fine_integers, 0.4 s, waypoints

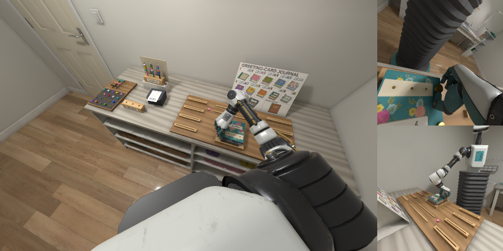R 337 -389 84, 0 1 -100, -34 94 1, 13, tips 17 27 106, 17 67 107, 6 43 74, -10 40 66, -22 39 59. Base. Head -25 55. Camera 57 -36 733, 52 -24 -82, -42 -91 0
33728,-38932,8379,-5404,30930,96,1345,1731,2676,10646,1730,6698,10726,603,4344,7385,-1013,3997,6589,-2163,3918,5934,0,0,0,-4376,9602

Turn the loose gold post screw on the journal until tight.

33688,-39011,8286,-4281,31171,-29,700,1731,3176,10646,1730,6298,10826,623,4372,7397,-1023,4061,6507,-2138,3920,5937,-8,-3,-2,-4373,9599
